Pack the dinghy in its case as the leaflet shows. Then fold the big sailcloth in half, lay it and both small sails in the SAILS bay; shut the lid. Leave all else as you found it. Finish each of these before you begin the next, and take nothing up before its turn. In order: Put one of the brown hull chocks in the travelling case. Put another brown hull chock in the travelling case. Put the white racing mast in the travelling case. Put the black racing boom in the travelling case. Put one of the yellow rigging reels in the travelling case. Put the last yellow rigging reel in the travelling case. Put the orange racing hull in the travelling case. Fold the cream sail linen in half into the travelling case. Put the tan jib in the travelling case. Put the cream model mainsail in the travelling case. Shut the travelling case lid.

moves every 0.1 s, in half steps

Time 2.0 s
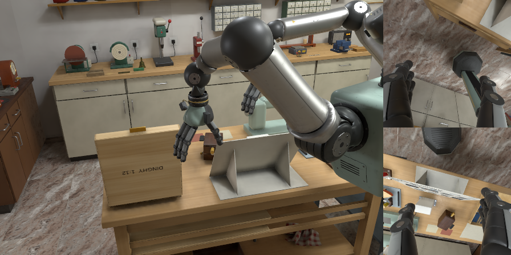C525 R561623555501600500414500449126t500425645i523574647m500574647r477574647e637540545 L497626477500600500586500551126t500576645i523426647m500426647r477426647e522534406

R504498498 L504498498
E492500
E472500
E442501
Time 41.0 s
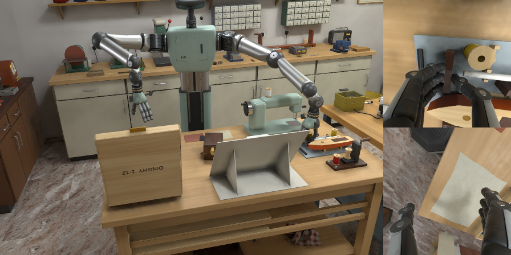C525 R414686694500600500568500427126t500425645i523574647m500574647r477574647e362582736 L651719658491600499598509520009t500515645i523489646m500489646r477489647e612616715

hold
hold
L498472502
L498444502
L498432504
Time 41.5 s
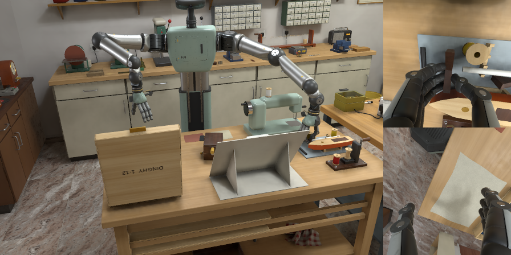C525 R414686694500600500568500427126t500425645i523574647m500574647r477574647e362582736 L651713658492600498598509520009t500515645i523489647m500489647r477489647e614611716

L498434504
L498430504
L496426502
L498418502
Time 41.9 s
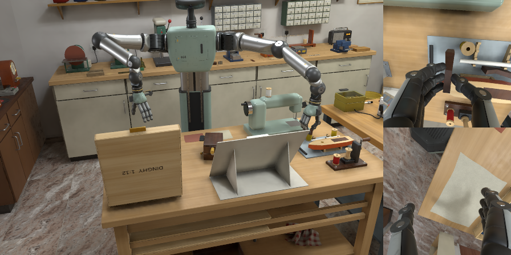C525 R414686694500600500568500427126t500425645i523574647m500574647r477574647e362582736 L651698658491600498598509520009t500515645i523489647m500489647r477489647e619601720

L498410502
L498408504
L496414504
L496446504
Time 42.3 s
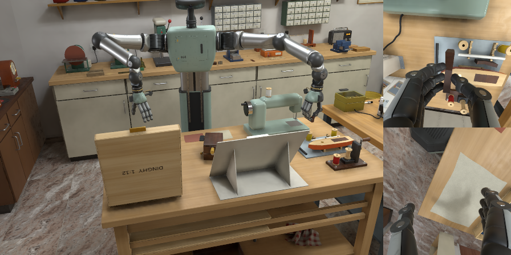C525 R414686694500600500568500427126t500425645i523574647m500574647r477574647e362582736 L651681658491600498598509520009t500515645i523489647m500489647r477489647e620592722

L498482504
hold
L498500502
hold
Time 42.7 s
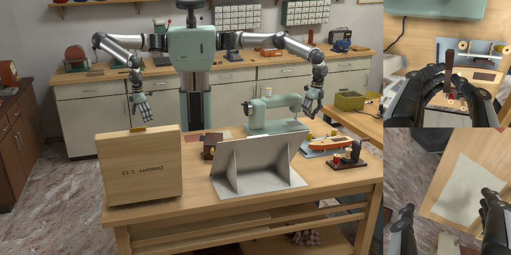C525 R414686694500600500568500427126t500425645i523574647m500574647r477574647e362582736 L651677658491600499598509520009t500515645i523489647m500489647r477489647e620591722

hold
B502497497
B507487489
B514474478
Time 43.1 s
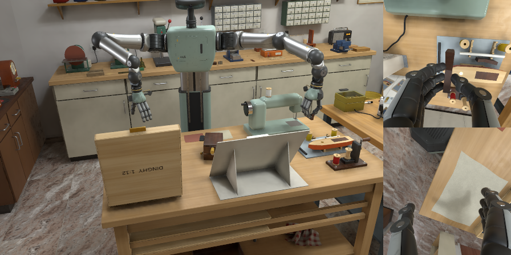C525 R412685694500600500567500426126t500425645i523574647m500574647r477574647e359582737 L648678655490600498598510519009t500515645i523489647m500489647r477489647e617591719

B519462469
B523454463
B525450460
B523453462
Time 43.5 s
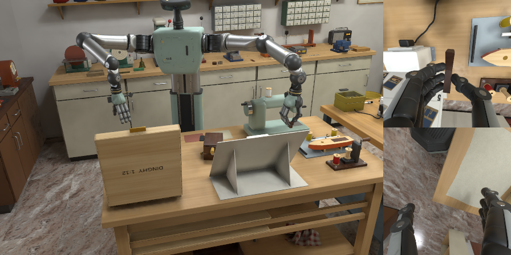C525 R380687695501600500559500419126t500425645i523574647m500574647r477574647e334582744 L610677630491600500599509508009t500515645i523489647m500489647r477489647e588590697

B520459466
B514471475
B508485487
hold
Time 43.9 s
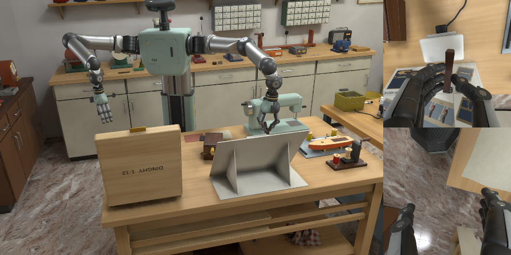C525 R358687698501600500552499415126t500425645i523574647m500574647r477574647e316582751 L583677617492600501600508500009t500515645i523489647m500489647r477489647e567591685

hold
hold
hold
hold
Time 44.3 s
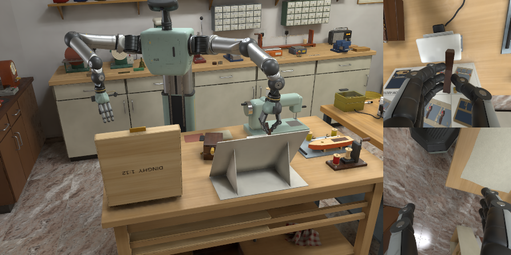C525 R360686698500600500552500415126t500425645i523574647m500574647r477574647e317582750 L585678616491600500600509500009t500515645i523489647m500489647r477489647e567591685

hold
hold
hold
hold
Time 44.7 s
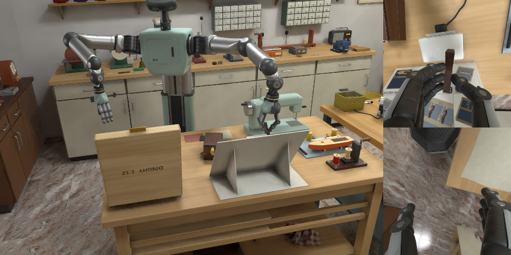C525 R359686698500600500552500415126t500425645i523574647m500574647r477574647e316582750 L584677616491600500600509500009t500515645i523489647m500489647r477489647e566591685

hold
L451504502500498500500
L406508501
L394508502500496500500
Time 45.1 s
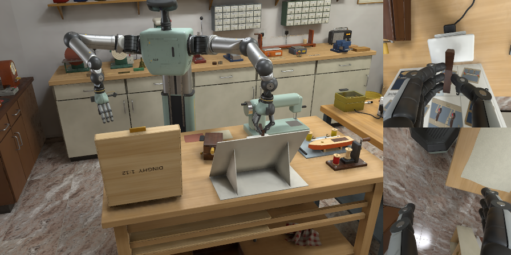C525 R360686698500600500552500415126t500425645i523574647m500574647r477574647e317582750 L574679616491600501600509501009t500515645i523489647m500489647r477489647e569591687

L395510504500496500500
L392512502500496500500
L394512502500496500500
L394512502500496502500e477500480
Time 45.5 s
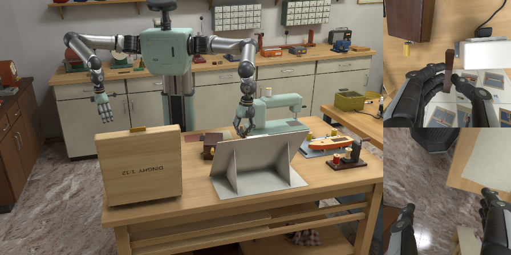C525 R360686698500600500552500415126t500425645i523574647m500574647r477574647e317582750 L551682616492600501600508504009t500515645i523489647m500489647r477489647e568592686

L394510502500496502500
L394510502500496500500
L394512502500496500500
L396512501500496502500
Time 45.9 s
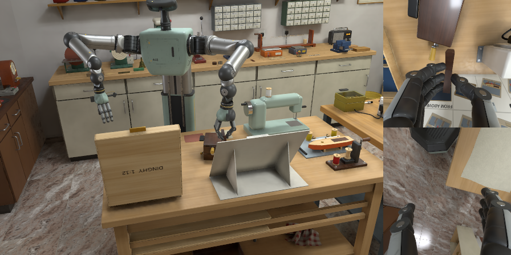C525 R359686698500600500552500415126t500425645i523574647m500574647r477574647e317582750 L531685615492600500599508507009t500515645i523489647m500489647r477489647e561593680

L394512502500496502500
L396514501e442506465
L394512502498496502500
L396512503
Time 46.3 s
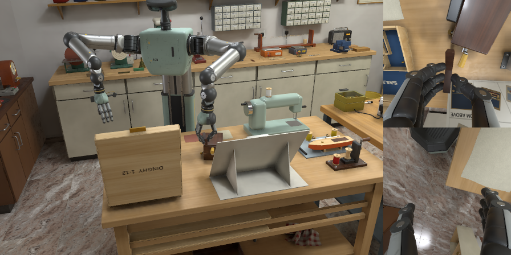C525 R359686698500600500552500415126t500425645i523574647m500574647r477574647e317582750 L504688615491600500599509511009t500515645i523489647m500489647r477489647e550595674

L396512501500496500500
L396514501500496500500
L396514501500496500500
L396514501500496502500
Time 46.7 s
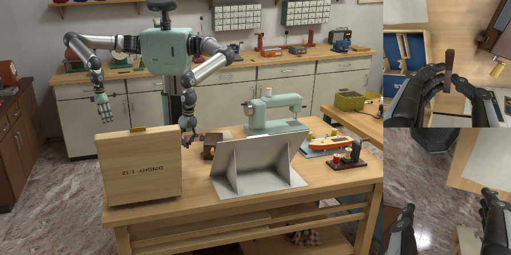C525 R359686698500600500552500415126t500425645i523574647m500574647r477574647e316582750 L481692615491600500599509514009t500515645i523489647m500489647r477489647e534598668

L396512501500496502500e408510481
L396514503500496500500
L398514501
L398518503500496500500
